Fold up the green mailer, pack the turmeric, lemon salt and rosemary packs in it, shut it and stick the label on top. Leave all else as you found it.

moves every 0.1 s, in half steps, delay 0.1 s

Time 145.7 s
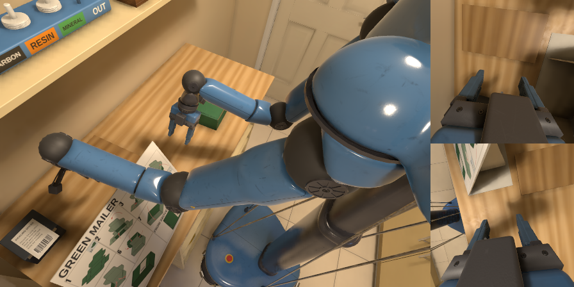C555 R481682379479594472410493544060e570649385 L410686342493597523589516457078e490638306

L454506401495498511500
L452504399495500511500
L454506401495500513500
L454506403495498513500
L455506407495498511500
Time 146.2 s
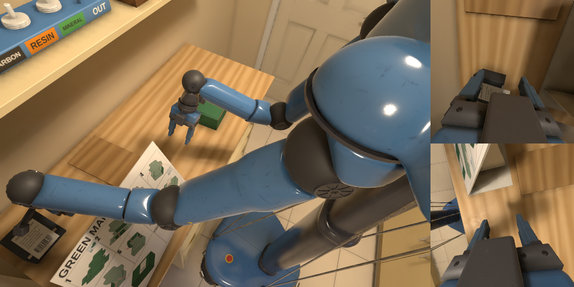C555 R481682379479594472410493544060e570649385 L396688311481597518587525457078e486636296

L460510414495500511500
L465514426495500509500
L478522452497500506500
L489526479
L499518494
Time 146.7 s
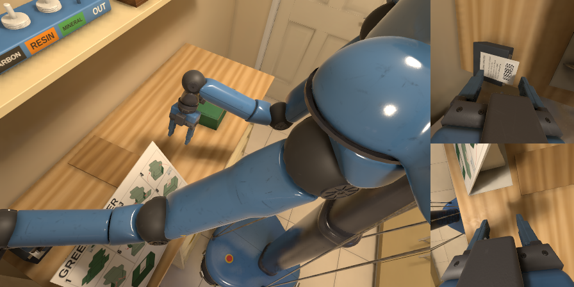C555 R481682379479594472410493544060e570649385 L386691291474595515585530456078e481631287

hold
hold
hold
L500500500
hold
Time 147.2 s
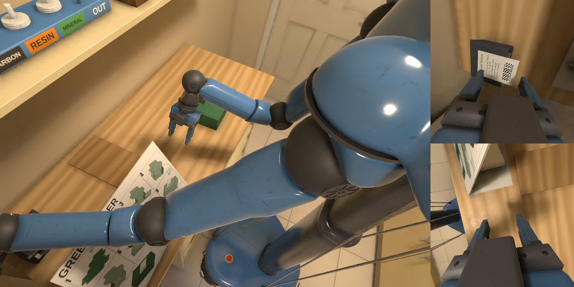C555 R481682379479594472410493544060e570649385 L385694289473595515584531456078e481631287

L498506500500498500500
L496518500
L494524503500498500500
L492526503
L490526503
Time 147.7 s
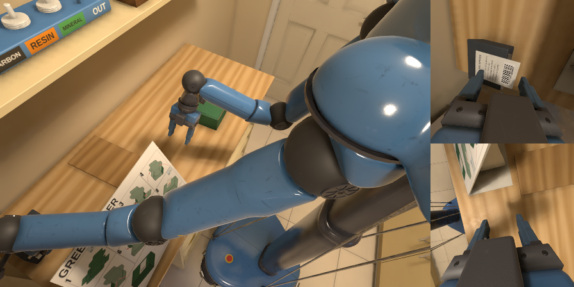C555 R481682379479594472410493544060e570649385 L384698290473595514585531457078e479630287

L492524503
L492522503
L492520503
L494514503
hold
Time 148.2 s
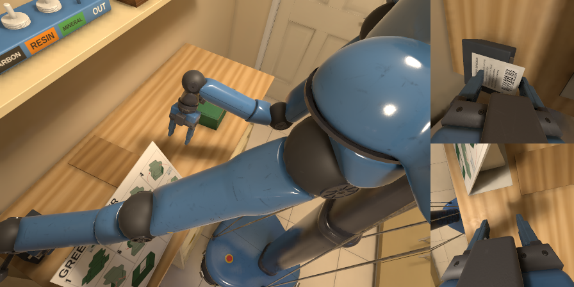C555 R481682379479594472410493544060e570649385 L382705290473595514585531457078e474624287

hold
hold
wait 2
L502500502
hold
hold
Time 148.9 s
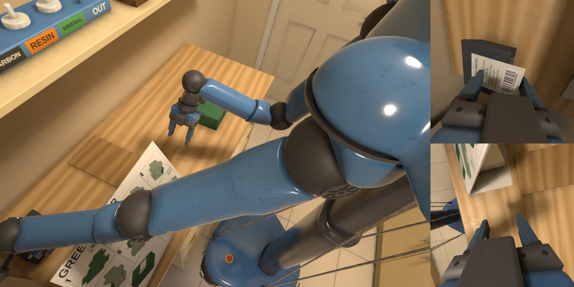C555 R481682379479594472410493544060e570649385 L382705291473595514585531457078e473623287

hold
L500492500
L500486500
L500484500
L498484500
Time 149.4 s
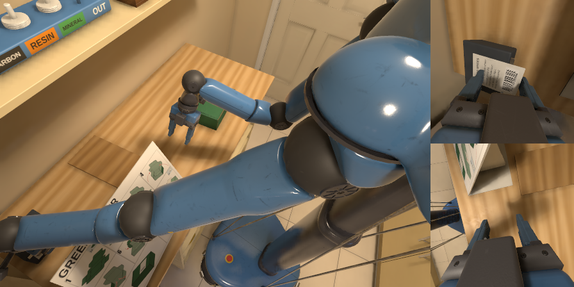C555 R481682379479594472410493544060e570649385 L382704291473595514585531457078e474624287

L496484502
L496484502
L494484503
L494486503
L493486505
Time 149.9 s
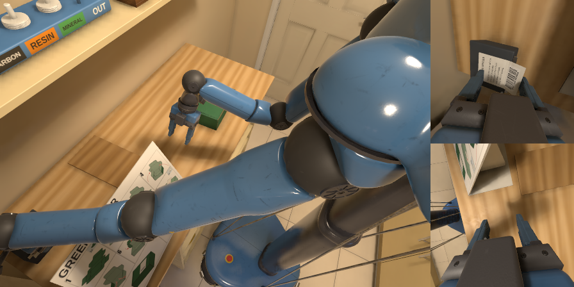C555 R481682379479594472410493544060e570649385 L381699291473595514585531457078e475625288

L495488505
L496492502
hold
L500500500
hold
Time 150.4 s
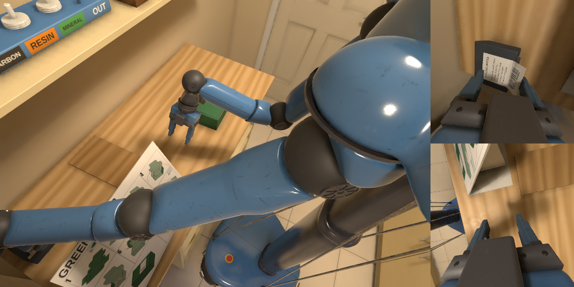C555 R481682379479594472410493544060e570649385 L380697292473595514585531457078e474623288

L500500500500498500460
L502500500500498500460
L504500500500500500460
L506502497
L509502495500500500460
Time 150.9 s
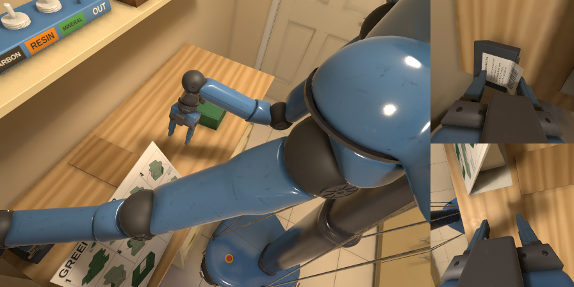C555 R481682379479594472410493544060e570649385 L380698292473595514585531458060e474624288

L513502492500500500460
L513504492500500500462
L513504492
L513504494
L506502497500500502500
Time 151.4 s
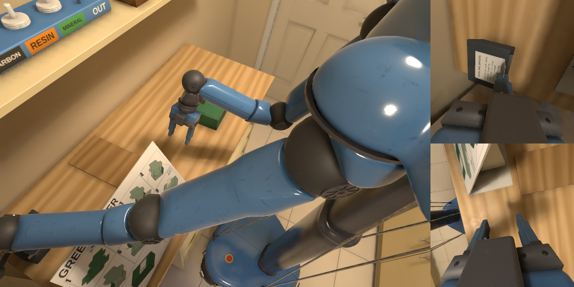C555 R482682379479594472410493544060e570649385 L384699290473595514585531458000e478628287

hold
hold
L504498500
L502490500
L498478500
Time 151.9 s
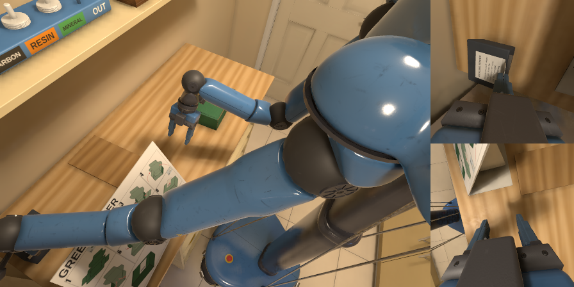C555 R481682379479594472410493544060e570649385 L384699290472595514585531458000e479630287

L492466503
L489464507
L487456508
L489448505
L493440505
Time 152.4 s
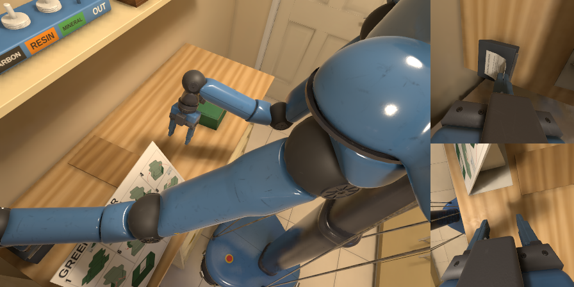C555 R482682379479594472410493544060e570649385 L381689291472595514585531458000e477628288

L498436502
L500442500
L502456500
L500474500
hold
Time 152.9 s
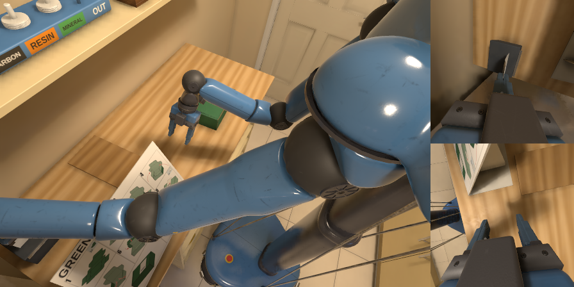C555 R482682379479594472410493544060e570649385 L381674291472595514585531458000e476627288

hold
hold
hold
hold
B500497500
